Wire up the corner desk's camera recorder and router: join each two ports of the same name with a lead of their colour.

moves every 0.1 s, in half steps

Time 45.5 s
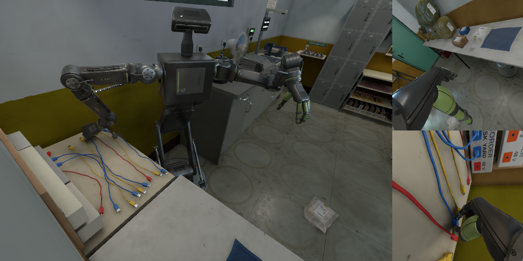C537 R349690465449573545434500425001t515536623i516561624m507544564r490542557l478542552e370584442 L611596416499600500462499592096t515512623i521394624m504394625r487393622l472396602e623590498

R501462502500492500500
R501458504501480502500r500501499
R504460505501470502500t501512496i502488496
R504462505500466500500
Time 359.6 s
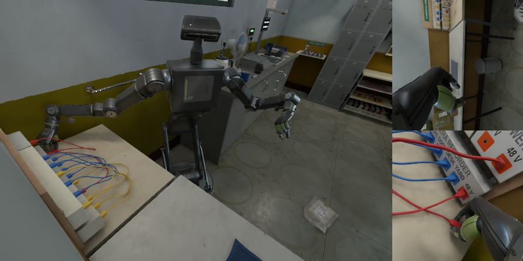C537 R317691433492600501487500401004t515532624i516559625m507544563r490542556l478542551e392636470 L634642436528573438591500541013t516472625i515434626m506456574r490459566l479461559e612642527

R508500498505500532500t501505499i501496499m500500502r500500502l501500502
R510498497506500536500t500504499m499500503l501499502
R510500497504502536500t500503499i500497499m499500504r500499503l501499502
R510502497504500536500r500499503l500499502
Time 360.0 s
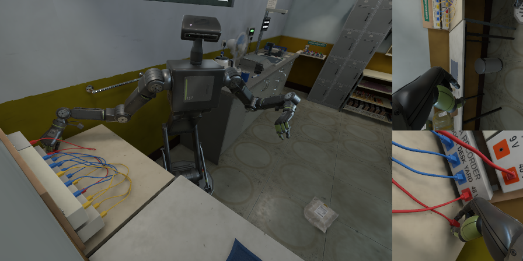C537 R318691433465594505486500401005t515532624i516559626m506544566r490542559l479541553e403648475 L634642436528573438591500541013t516472625i515434626m506456574r490459566l479461559e612642527

R508502498504500536500m500499503l500499502
R508502498504500536500i500497499r500499502l500499502
R508502498504500538500t501503499m500500502l501500502
R506502498504502536500i500498499m500500502r500500502
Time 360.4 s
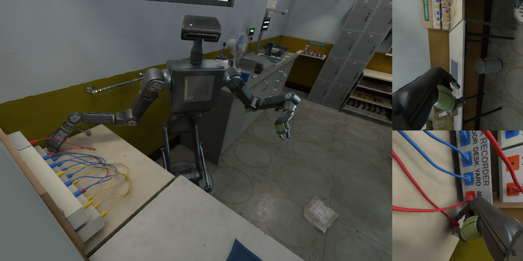C537 R318691433441580508487500401005t515532624i516559626m506544569r490541561l479540556e415656478 L634642436528573438591500541013t516472625i515434626m506456574r490459566l479461559e612642527

R505504496505502532500
R503502497505500526500r500500501l500500501e536520496
R504502499503500518500t500502500
R504504499501500510500
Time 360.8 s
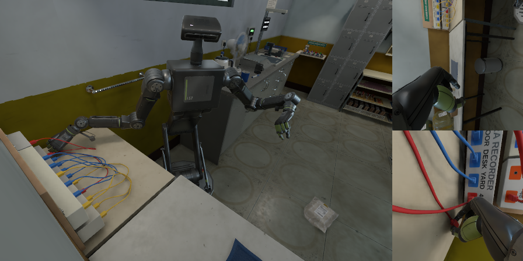C537 R318691433428569510486499401005t515531624i516559625m506543570r490541563l478540557e422660478 L634642436528573438591500541013t516472625i515434626m506456574r490459566l479461559e612642527

Rm500500501
hold
hold
Rt501510497i502490497
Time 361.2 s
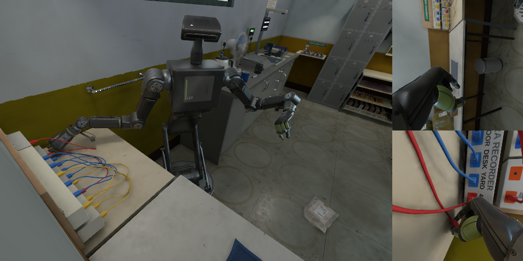C537 R318691433427568510486499401005t515532624i516559625m506543571r490541563l478540557e423660478 L634642436528573438591500541013t516472625i515434626m506456574r490459566l479461559e612642527

R504502499t502522492i504479491m500500498r500500499l500500499
R504494499t503532486i506469484m500500497r500500497l500500498
R504484499t504533485i506467483m500500497l501501498
R504478499m500500497r500500497l501501498
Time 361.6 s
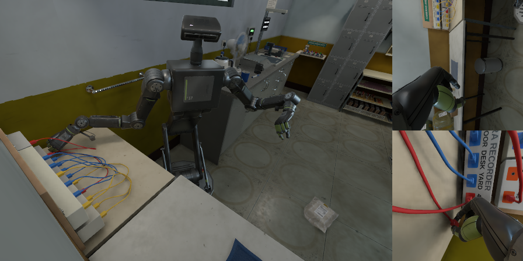C537 R318689432427568510486500401002t514533624i517557625m506543568r490541560l479540555e423660478 L634642436528573438591500541013t516472625i515434626m506456574r490459566l479461559e612642527

R502476499m500500497r500501497l501501498
Ri506468482m500500497l500500498
Rm500500497r500501498l500500498
hold
hold
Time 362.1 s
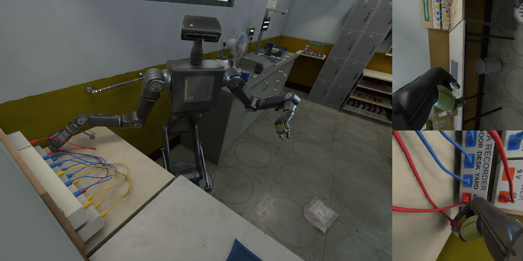C537 R318687433427568510487500401002t514533624i516557625m506544563r490542557l478541551e422660478 L634642436528573438591500541013t516472625i515434626m506456574r490459566l479461559e613642527

Rm500501499r499501499l500501499
hold
R499498498
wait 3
R504480501502496499500
R507456504502490499500
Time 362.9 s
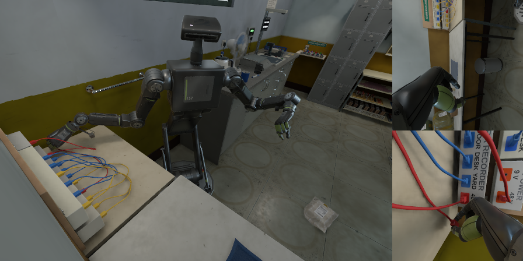C537 R319683433427568508489500401002t514533624i516557625m506545563r490543556l478542551e422660479 L634642436528573438591500541013t516472625i515434626m506456574r490459566l479461559e613642527

R510432507500484500500e483484528
R511416511499482498500
R513406511501480498500
R515404510501478498500
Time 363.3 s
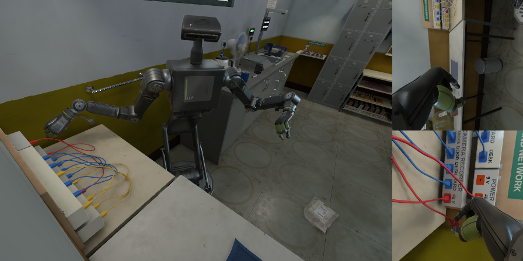C537 R321665435427569498503500400002t514533624i516557625m506545563r490543556l478542551e417655487 L634642436528573438591500541013t516472625i515434626m506456574r490459566l479461559e612642527

R517404510501476498500
R520410505502474499500e461464525
R526432491502470499500e468470513
R533456476501468498500
